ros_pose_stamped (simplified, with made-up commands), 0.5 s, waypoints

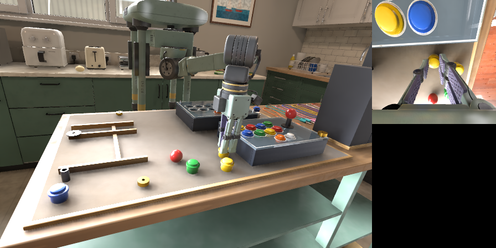R 822 -46 50, 0 0 -100, 100 -8 0, 23. Base. Camera 1235 -357 305, -85 38 -38, 38 92 8
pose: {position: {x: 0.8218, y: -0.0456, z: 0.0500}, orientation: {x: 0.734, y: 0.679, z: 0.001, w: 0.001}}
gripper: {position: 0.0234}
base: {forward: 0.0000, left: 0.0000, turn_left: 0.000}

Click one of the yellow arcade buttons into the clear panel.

pose: {position: {x: 0.8218, y: -0.0456, z: 0.0610}, orientation: {x: 0.734, y: 0.679, z: -0.001, w: 0.001}}
gripper: {position: 0.0133}
base: {forward: -0.0002, left: 0.0000, turn_left: 0.000}
